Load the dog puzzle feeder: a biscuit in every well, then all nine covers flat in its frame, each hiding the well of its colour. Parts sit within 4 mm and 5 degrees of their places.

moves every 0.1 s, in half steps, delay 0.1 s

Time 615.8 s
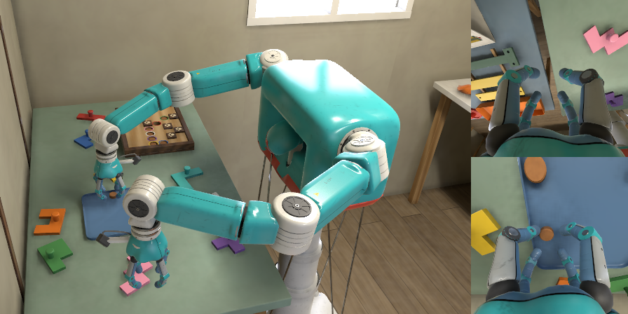C533 R414740558500600500452500412043t500472623i529500623m500528623r471500623e465675608 L463705438500600500423500564044t500529623i529500623m500471623r471500623e534658431

R513514504t500512500i489500501m500489501r511500501
R511512504t500512500i488500500m500488500r512500500
R504504501t500506499i494500499m500494499r507500499
R502500500t500503499i494500499m500494499r506500499
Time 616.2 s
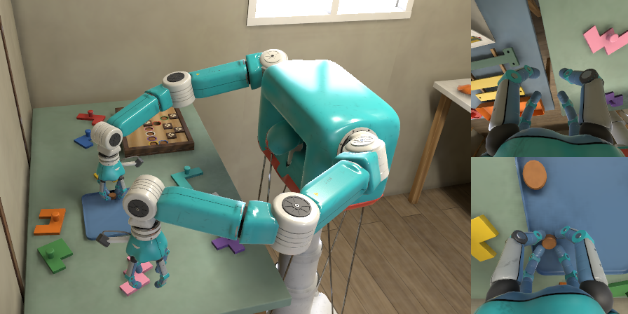C533 R416743558500600500452500412022t500483624i519500624m500519624r481500624e465676610 L463705438500600500423500564044t500529623i529500623m500471623r471500623e534658431

Rt500505498i493500497m500492497r508500497
Rt500510495i486500493m500485493r514500493
Rt500514493i482500490m500480489r519500489
Rt500511494i486500493m500483491r516500492
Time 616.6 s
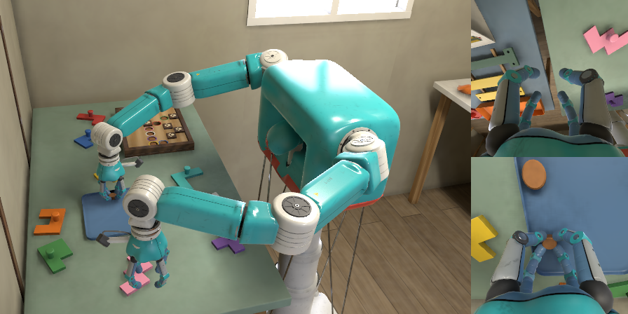C533 R416743558500600500452500412019t500485623i515500622m500517623r483500623e465676610 L463705438500600500423500564044t500529623i529500623m500471623r471500623e534658431

R502494502t500509496i490500495m500487493r512500494
R502476502
R501456504
R501442518
